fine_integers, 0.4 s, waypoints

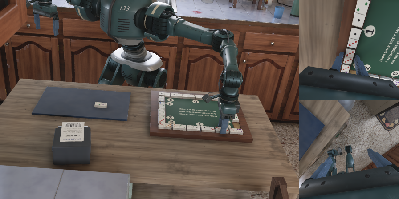R 364 -203 1063, 0 0 -100, 0 -100 0, 110. L 319 695 885, 1 1 -100, -84 -54 -1, 35. Base. Camera 1454 1059 1647, -74 -46 -50, -56 83 7
36388,-20272,106262,-31408,-1,3,11000,31948,69531,88458,-27531,14949,-77,3486,0,0,0

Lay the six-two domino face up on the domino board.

36367,-20273,106309,-31408,-2,0,11000,32973,66136,91300,-28970,11909,-68,3886,-5,4,-1
